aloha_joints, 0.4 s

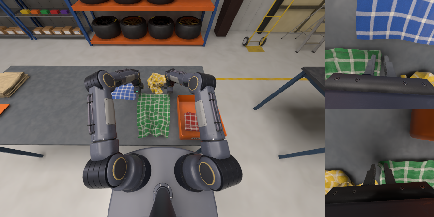R joints -11 76 1 51 -28 54 -63, 656 -57 854, 12 0 -99, -99 0 -12, 19. L joints 3 68 4 58 -31 51 -74, 655 197 855, 11 0 -99, 99 0 11, 19. Torso joints 583. Base. Head 0 58. Camera 44 1 1582, 53 0 -85, 0 -100 0
[0.056, 1.185, 0.069, 1.009, -0.540, 0.887, -1.296, 0.18, -0.195, 1.321, 0.021, 0.888, -0.487, 0.940, -1.100, 0.18, 0.583, 0.000, 0.000, 0.000, -0.001, 1.011]

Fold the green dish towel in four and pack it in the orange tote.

[0.032, 1.043, 0.058, 1.182, -0.552, 0.829, -1.248, 0.37, -0.236, 1.177, 0.003, 1.077, -0.502, 0.880, -1.037, 0.37, 0.583, 0.000, 0.000, 0.000, -0.002, 1.011]
